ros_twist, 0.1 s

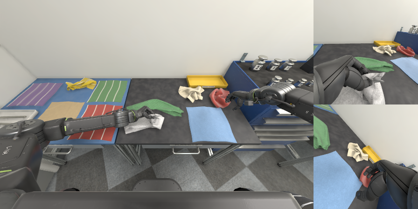R 496 -409 953, 0 0 -100, 98 18 0, 44, tips 13 11 104, 18 67 105, 3 68 105, -11 68 102, -23 70 92. L 476 21 877, -4 -74 -68, -100 5 0, 1, tips 12 -28 105, 21 -41 105, 5 -42 105, -8 -36 47, -18 -35 42. Base. Head 0 50. Camera 130 -1 1395, 64 0 -77, 0 -100 0

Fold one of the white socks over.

right_twist: {linear: {x: 0.000, y: 0.000, z: 0.000}, angular: {x: 0.00, y: 0.00, z: 0.00}}
right_gripper: {position: 0.045}
right_thumb: {thumb_x: 0.000, thumb_y: 0.000, thumb_z: 0.000}
right_index: {index_x: 0.000, index_y: 0.000, index_z: 0.000}
right_middle: {middle_x: 0.000, middle_y: 0.000, middle_z: 0.000}
right_ring: {ring_x: 0.000, ring_y: 0.000, ring_z: 0.000}
right_little: {little_x: 0.000, little_y: 0.000, little_z: 0.000}
left_twist: {linear: {x: 0.007, y: 0.051, z: -0.038}, angular: {x: -0.32, y: -0.02, z: 0.07}}
left_gripper: {position: 0.000}
left_thumb: {thumb_x: 0.000, thumb_y: 0.000, thumb_z: 0.000}
left_index: {index_x: 0.000, index_y: 0.000, index_z: 0.000}
left_middle: {middle_x: 0.000, middle_y: 0.000, middle_z: 0.000}
left_ring: {ring_x: 0.000, ring_y: 0.000, ring_z: 0.000}
left_little: {little_x: 0.000, little_y: 0.000, little_z: 0.000}
cmd_vel: {linear: {x: 0.000, y: 0.000}, angular: {z: 0.00}}
head: {pan: 0.00, tilt: 0.00}
